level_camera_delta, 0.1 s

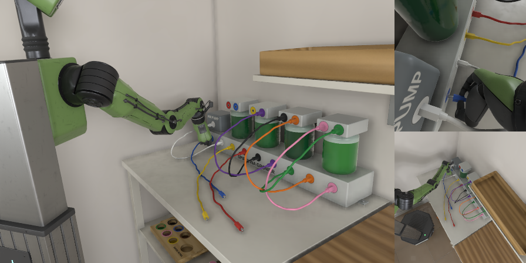R 15 467 1417, -1 69 72, 30 69 -65, 2, tips 15 34 107, 19 56 109, 6 46 61, -11 44 55. Base. Camera 508, -2 28 96, 100 6 0

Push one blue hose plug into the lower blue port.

R505500502500500500498t505522485i505478484m500499501r500499500 B500500500
